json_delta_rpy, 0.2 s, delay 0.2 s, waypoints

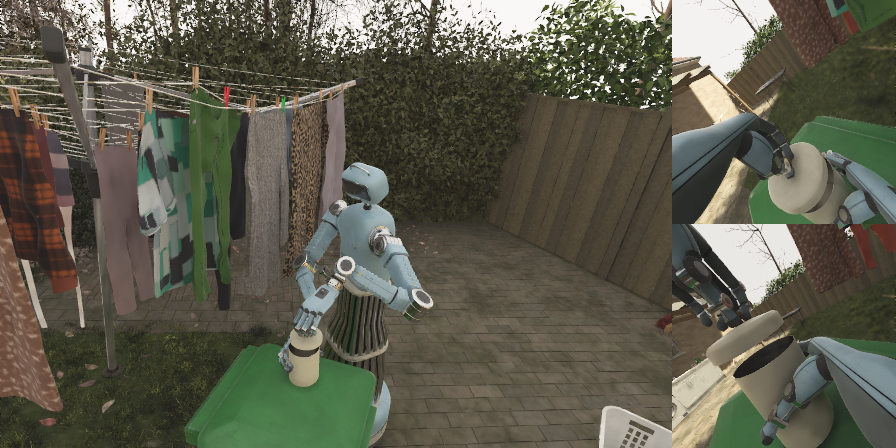R 492 378 962, -13 93 -34, 99 14 0, 108, tips 17 27 127, 25 151 127, 7 152 127, -11 150 122, -27 145 107. L 494 377 1094, 1 1 -100, -92 -38 -1, 11, tips 16 -75 126, 25 -102 127, 7 -104 127, -11 -96 122, -28 -99 106. Camera 981 1308 1942, -47 -78 -40, -87 48 8

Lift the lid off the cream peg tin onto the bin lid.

{"right": {"position": {"x": 1.0, "y": -0.7, "z": 0.3}, "rotation": {"roll": 0.0, "pitch": 0.7, "yaw": -0.3}, "grip": 0.77, "thumb": {"thumb_x": 0.6, "thumb_y": 15.6, "thumb_z": 1.5}, "index": {"index_x": -1.2, "index_y": -18.7, "index_z": 4.1}, "middle": {"middle_x": -0.3, "middle_y": -9.7, "middle_z": 1.9}, "ring": {"ring_x": 0.6, "ring_y": -6.6, "ring_z": 1.3}, "little": {"little_x": 0.2, "little_y": 0.1, "little_z": -0.5}}, "left": {"position": {"x": -1.9, "y": 13.1, "z": 0.3}, "rotation": {"roll": 0.2, "pitch": -0.2, "yaw": 0.0}, "grip": 0.00, "thumb": {"thumb_x": 1.8, "thumb_y": -12.3, "thumb_z": -4.9}, "index": {"index_x": -1.7, "index_y": 10.8, "index_z": -2.8}, "middle": {"middle_x": -0.2, "middle_y": 7.3, "middle_z": -2.0}, "ring": {"ring_x": 0.0, "ring_y": 0.1, "ring_z": 0.1}, "little": {"little_x": 0.1, "little_y": 0.2, "little_z": 0.0}}}
